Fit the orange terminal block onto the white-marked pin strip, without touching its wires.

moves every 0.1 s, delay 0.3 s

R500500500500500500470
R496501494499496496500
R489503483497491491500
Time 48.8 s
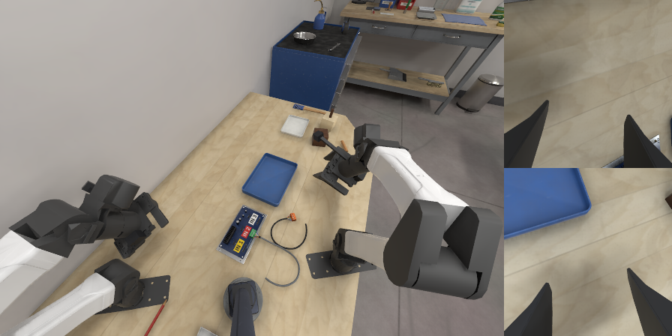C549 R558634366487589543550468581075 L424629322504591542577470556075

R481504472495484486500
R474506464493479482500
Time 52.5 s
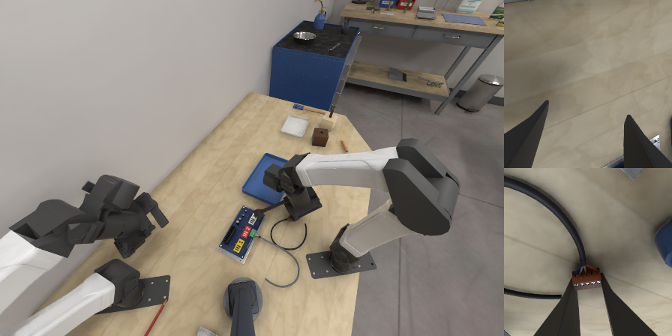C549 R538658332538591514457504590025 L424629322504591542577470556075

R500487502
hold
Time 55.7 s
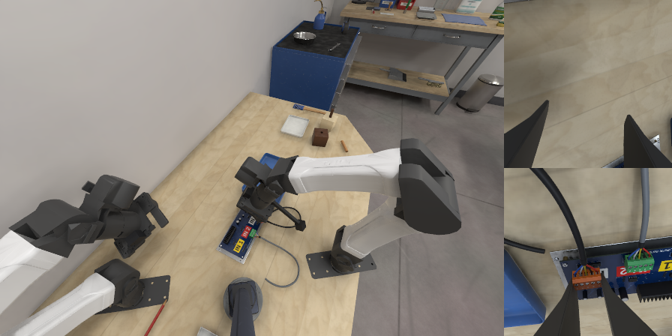C549 R506651329468594514469504405025 L424629322504591542577470556075

R496504499
R497504499499499501500
R498503501
hold
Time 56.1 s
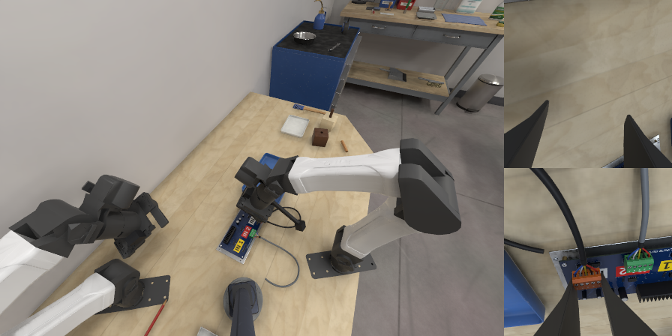C549 R506651329468594513470503405025 L424629322504591542577470556075

R499502501
hold
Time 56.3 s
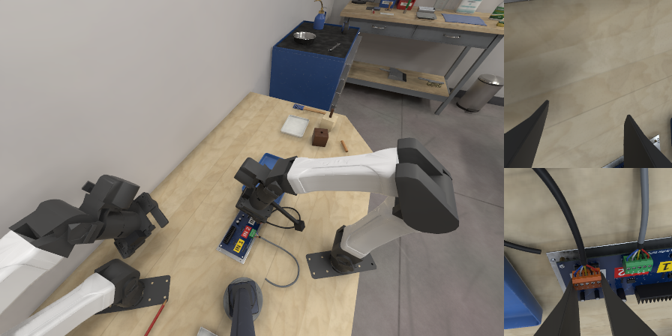C549 R506652329467594513470502405025 L424629322504591542577470556075

hold
R499503500
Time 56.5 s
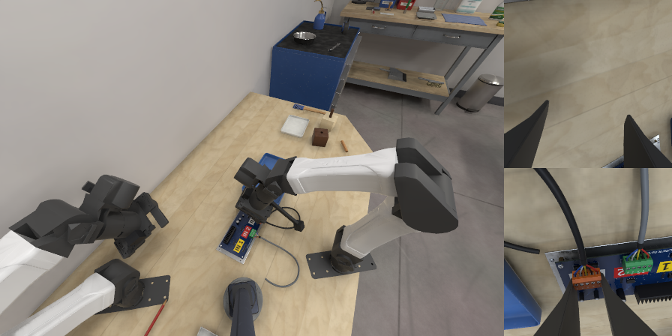C549 R505652329467594512470502405025 L424629322504591542577470556075

R499504501
R499504501
R499504500
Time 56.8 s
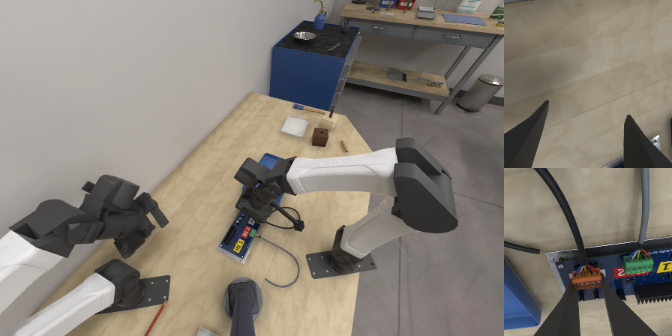C549 R505652329467594512470502404025 L424629322504591542577470556075

R503505499
R502505499
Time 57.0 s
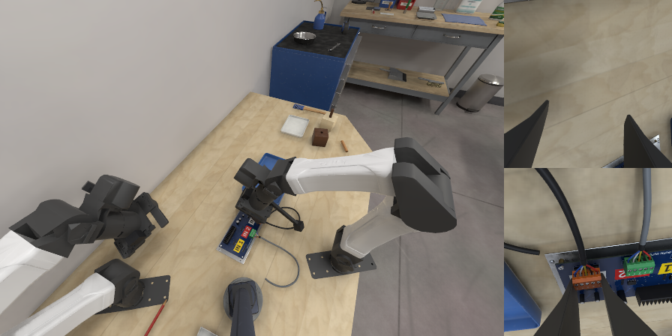C549 R505653329467594512470502404025 L424629322504591542577470556075

hold
hold
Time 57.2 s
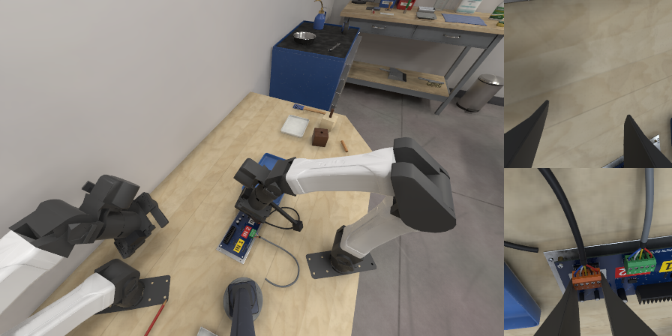C549 R505653329466593513470502405025 L424629322504591542577470556075

R502505499
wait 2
R502503499
R502501499
R503499499
hold
R500500500500500500500
hold
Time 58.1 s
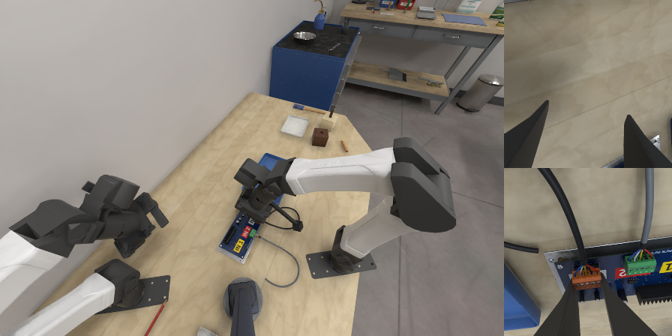C549 R505653329466593513470502405025 L424629322504591542577470556075

hold
hold
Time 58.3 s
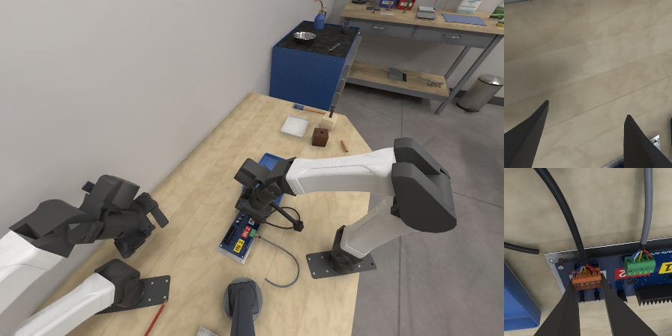C549 R505653329466593513470502404024 L424629322504591542577470556075

hold
R501501500
R501502500
R501503499
R501504499
R501505500
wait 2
R501510500
R501515499
R500519499499500499500
R501524500
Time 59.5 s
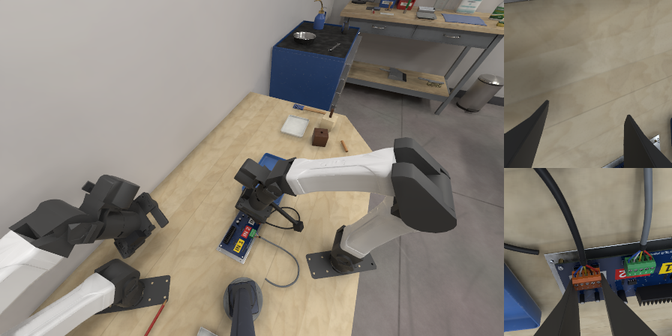C549 R505653329466593513470502405024 L424629322504591542577470556075

R501527500499499498500
R501529500
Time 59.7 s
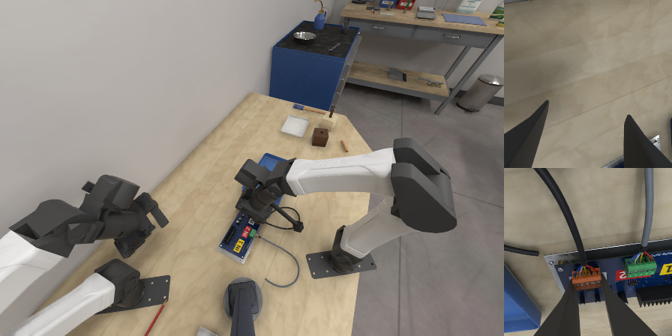C549 R505654329466593513470502405024 L424629322504591542577470556075

R501528499
hold
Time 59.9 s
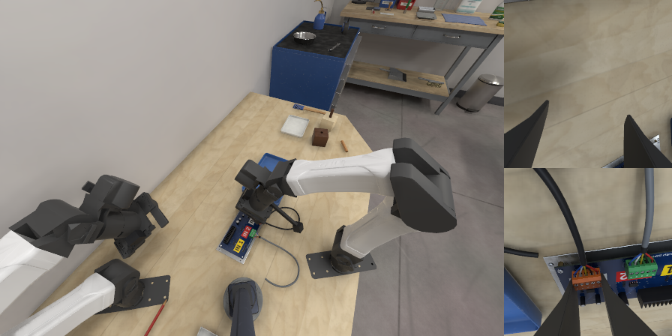C549 R505654329466593513469502405024 L424629322504591542577470556075

R501520501
R501512501
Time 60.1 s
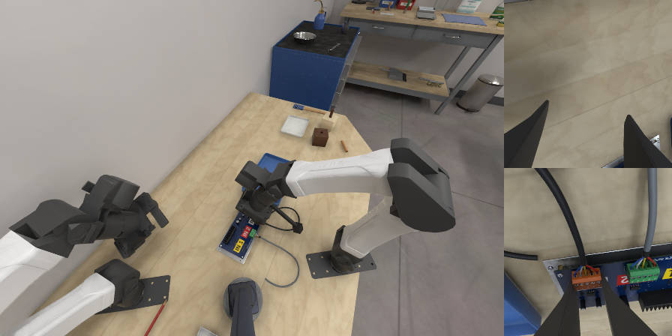C549 R505656329466593513469502405024 L424629322504591542577470556075

R501505500500498498500
R500498500
R501497500500499499500
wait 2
R501498500500499499515
R501500500
